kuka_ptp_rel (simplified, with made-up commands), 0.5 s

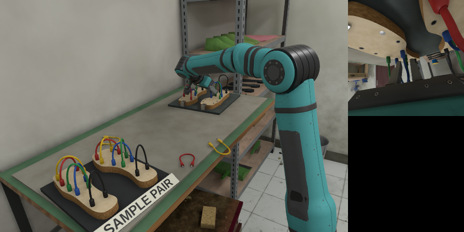R joints 25 11 93 -49 76 96, 647 -454 76, -24 -70 -67, 95 -32 0, 22. Camera 47 670 490, 56 -73 -39, -81 -58 -6

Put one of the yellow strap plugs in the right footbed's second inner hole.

PTP_REL {A1 -4.44, A2 -4.57, A3 2.99, A4 4.13, A5 -6.93, A6 -10.43}
